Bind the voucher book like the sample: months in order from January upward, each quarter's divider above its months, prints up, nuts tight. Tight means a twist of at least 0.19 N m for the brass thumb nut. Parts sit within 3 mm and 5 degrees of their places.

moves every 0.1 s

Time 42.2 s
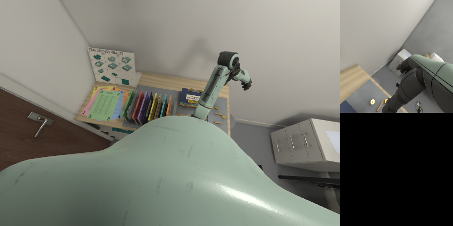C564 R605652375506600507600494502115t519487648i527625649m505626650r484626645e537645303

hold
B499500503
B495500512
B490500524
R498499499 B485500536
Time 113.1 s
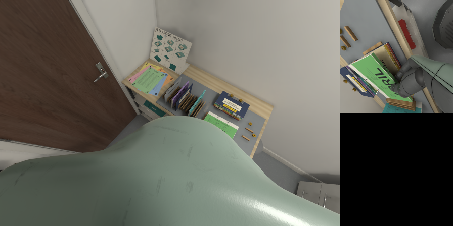C564 R590716316521498598509600500000t519544648i522567650m508554575r486552567e489663248

hold
hold
hold
R500501500499500500500t501517494i502483493
Rt501500500i500499500
Rt500499500i500501500
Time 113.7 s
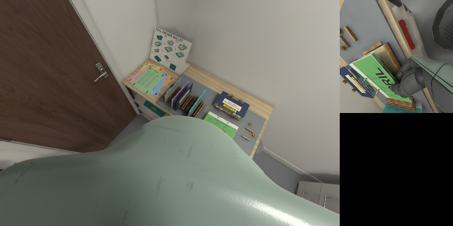C564 R590716316521499598509600499000t519544649i522567650m508554575r486552567e489662248

hold
Rt499500499i500501499
Ri500501500
Rt500497499i500506500m500500501r500500501
Rt500495500i499509500m500500502r500498505
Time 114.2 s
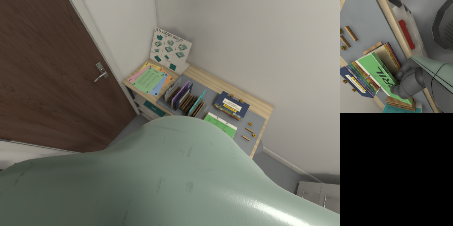C564 R590716316521499598509600499002t519540648i522568650m508554576r486552568e489662248

R500501500501500500500t500495500i499511500m500497506r500497508
Rt500498501i498512501m500498509r500497508
R500503501500500501500i498513501m500499505r500499506
R500503501498500502500t500501500i498513501m500500503r500500504
R499503500496500504500i498514502m500500503
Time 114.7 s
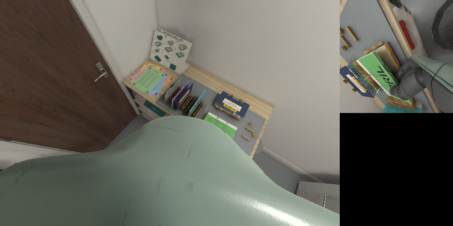C564 R590715317521500598509600498006t519536649i522570648m508552584r486548578e489662248

R499503500495501507500i497514503r500500502
R499503500493501508500i497515503m500500503
R499503500492501508500m500500503
R499502501492501509500i498513502
R499502501492501509500i498513502m500501502
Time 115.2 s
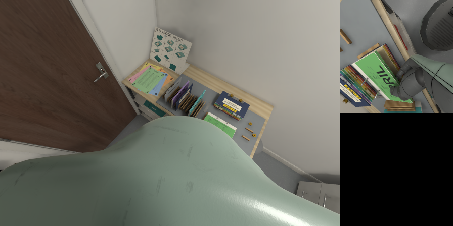C564 R590715316522517596495599484007t519537649i521575650m508552589r486548580e492663247

R499502500491501509500
R499501500491500509500
R500500501491500509500
R499501501491501509500i499507501
R499501500491501509500i499506501
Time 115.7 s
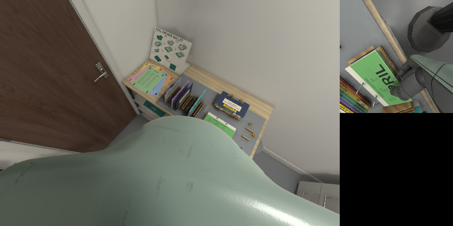C564 R590715316520536591480593468010t519537649i520580651m508553590r486548580e499664248

R498500500491501509500i499505500
R498500499492501509500i499505500
R498500498492500508500i499503500
R493499492493501507500
R484497484497502505500i499502501
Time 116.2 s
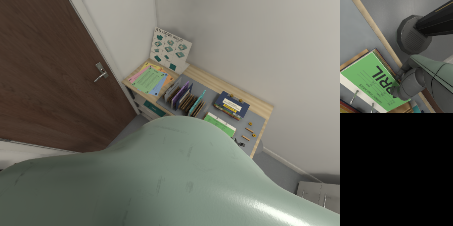C564 R589715315516550585467584456011t519537649i520580650m508553590r486548580e506664250

R478491484499505504500i500499500
R476484494499509507500i501495499
R479481506499513510500i501494499
R483481515499514511500
R486482520499514512500
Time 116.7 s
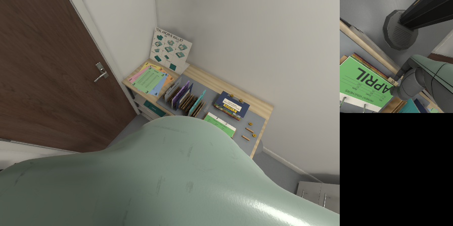C564 R577707313523556579446575462009t519537649i521576650m508553590r486548580e499664247

R488483522500514512500
R490483524500514511500
R490483526500514511500
R491484526500514512500
R492485527500514512500
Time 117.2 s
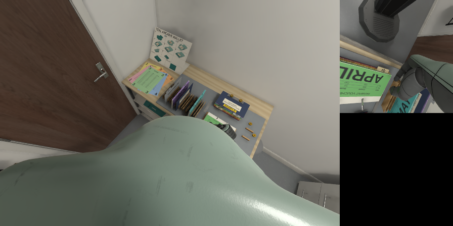C564 R571699326532563571423561480008t519537649i521576650m508553590r486548580e505664250

R492485527499514511500
R492485528500514511500
R493486528500514511500
R493486528500514511500
R493487528500514511500
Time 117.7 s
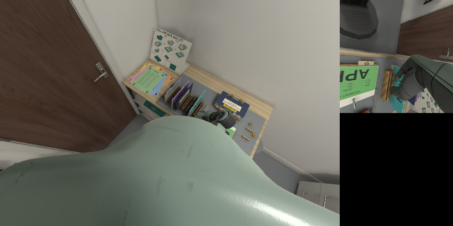C564 R567691340536572560410543502008t519537649i521576650m508553590r486548580e513664256

R493488528500514512500
R493488528500514512500
R494489528500514511500
R494491528500514511500
R494492528500514511500
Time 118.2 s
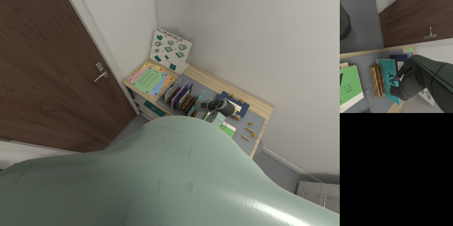C564 R564685355534580549407523528008t519537649i521576650m508553590r486548580e520662265

R494494528500514511500
R494497528500515511500
R495502528500515510500
R496508527499514510500
R497517522500512509500
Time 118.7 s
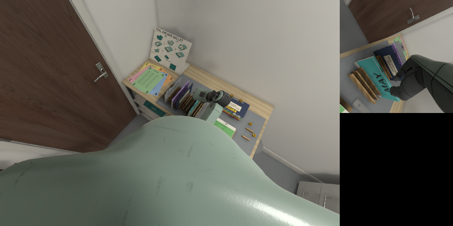C564 R560686370529588538415506553008t519537649i521576650m508553590r486548580e523661272

R499528515500509506500
R500530508500505503500
R500525503
R500516500501500500500
R500507499
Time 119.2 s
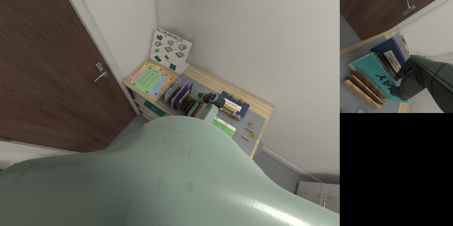C564 R560699375527590535420500560008t519537649i521576650m508553590r486548580e522661272

hold
hold
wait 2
Rt500501500i500499500
Rt500504500i500495500
hold
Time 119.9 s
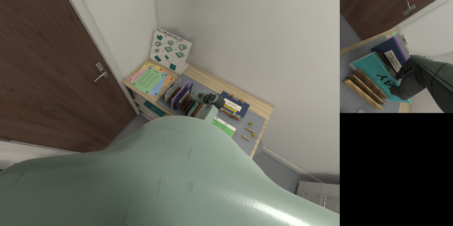C564 R560699375527590535420500560005t519539649i521573650m508553590r486548580e522661272

Rt500504500i501495500
Rt500504500i501495500
Rt500504500i501495500
Rt500504500i500495500
Rt501511497i502489496m500500498r500500498
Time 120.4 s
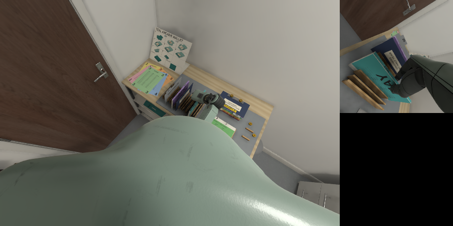C564 R560699375527590535420500560000t519542649i522568651m508553590r486548580e522661272

Rt503523491i504477490m500499496r500500496
Rt504533485i506468483
R500498500i506469484m500500496r500500496
R500485499t504533486i507468484m500500496r500500497
R500469499m500500496r500500497
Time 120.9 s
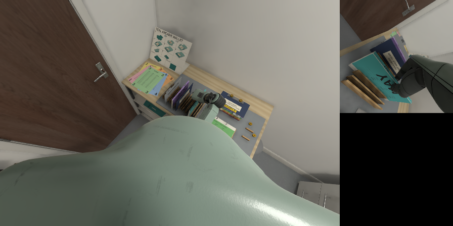C564 R560695375527590535420500560000t520544648i522567650m508552583r486549574e522661272

R500456498500499499500m500500496r500501497
R501452496501498496500
R505462490501494491500m500500496r500501497
R507476483501491487500
R508486480501490485500m500501497r500501497
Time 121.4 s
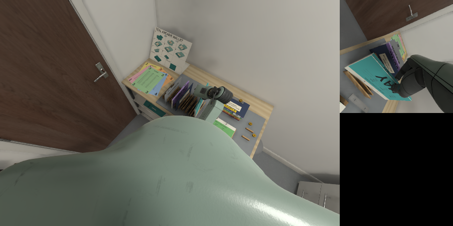C564 R562676369536584541415512552000t519545648i522567650m508553578r486550570e524660273

R508492480501490485500
R508495480501490485500
R508497480501490484500m500501499r500501499
R509499480502490484500
R509500480502490484500
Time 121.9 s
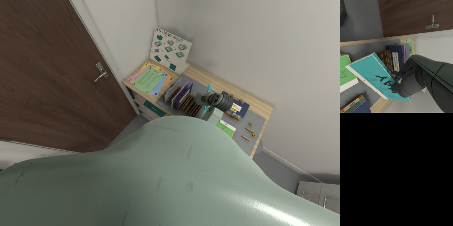C564 R568674359550569552414536536000t519545648i522567650m508554576r486551568e519662266

R509500480501490484500
R508501480501490484500
R508503480502490485500
R509504480502490485500
R509504480501491484500
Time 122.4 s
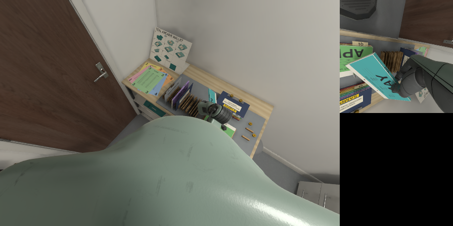C564 R573674348556551565422559521000t519545648i522567650m508554576r486551567e512664255

R509505480501491484500
R509506481502490484500
R509506481502490484500
R509507481502490484500
R510509481502490484500
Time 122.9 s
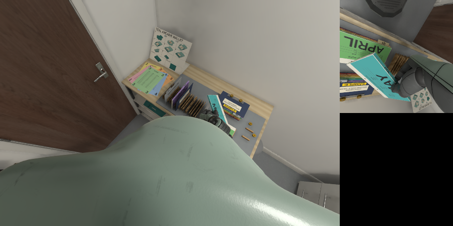C564 R578677338555532577440579510000t519545648i522567650m508554576r486551567e501664246

R510511482502491484500
R509513482502491484500
R509515482502490484500
R509516483502490483500
R509517484503491483500
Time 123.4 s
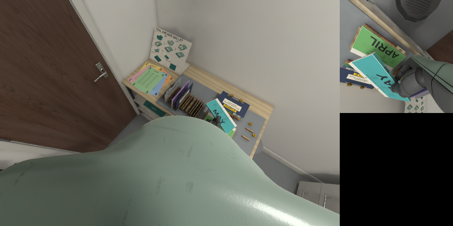C564 R583685329546513588465594504000t520544649i522567650m508554576r486551567e490662241

R509519483503491484500
R509520483502491484500
R508521484502490484500
R508520485502491484500
R509520486502491484500
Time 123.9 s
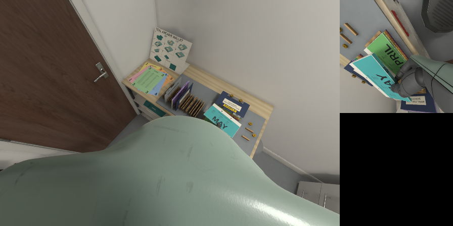C564 R587695321530497595493600505000t520544649i522567650m508554576r486551567e485661245

R507518487502492486500
R506516489502493488500
R504512492501495491500
R503508494501496493500
R502505496
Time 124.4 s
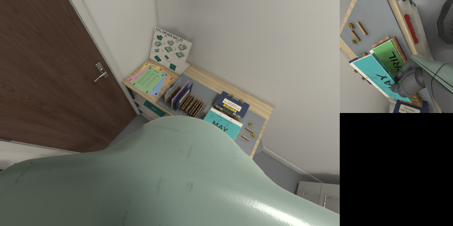C564 R590702316518490598510599509000t520544649i522567650m508554576r486551567e488662249

R501502498500499498500
R500501500
hold
hold
hold
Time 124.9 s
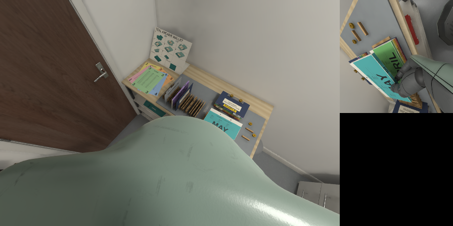C564 R590703316518490598511599508000t520544649i522567650m508554576r486551567e488662249

R499501499501500500500
R499502499501500501500
R500505500501500503500
R501506500501500504500
R500507500501500504500
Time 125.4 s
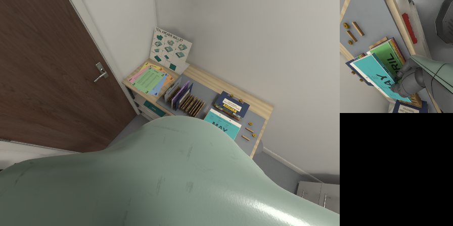C564 R590706315518490598506599509000t520544649i522567650m508554576r486551567e489663249

R500507500501500504500
R500505500501500503500
hold
hold
R500500500
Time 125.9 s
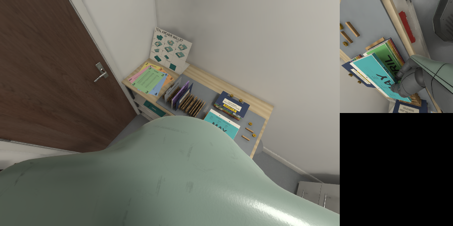C564 R590708315519490598502599510000t520544649i522567650m508554576r486551567e491663249

hold
hold
hold
hold
R499501500501500500500
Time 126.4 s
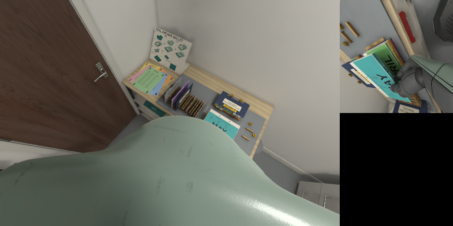C564 R590708315519490598502599510000t520544649i522567650m508554576r486551567e491663249

R499502500
R500505500
R500507500500500500500
R500507500498500502500
R500505500495500504500
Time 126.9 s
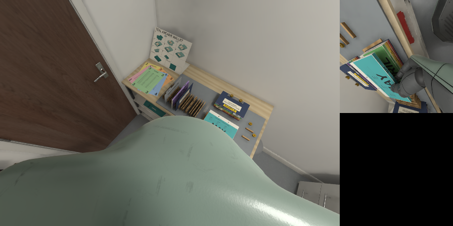C564 R590711315519492598499600508000t520544649i522567650m508554576r486551567e492663249

R500504501494500504500
R501503500495500503500
R501501500497500502500
R500500500
hold
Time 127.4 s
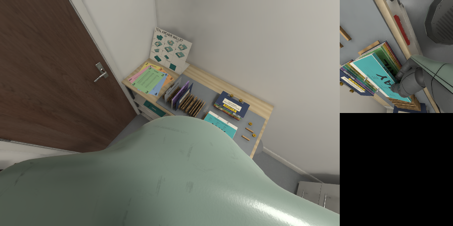C564 R590713316519500598495600501000t520544649i522567650m508554576r486551567e493663249

hold
Rt503525490i505475490
R500500500t501509497i502491497
Rt500499500i500500499
Ri500501500
hold
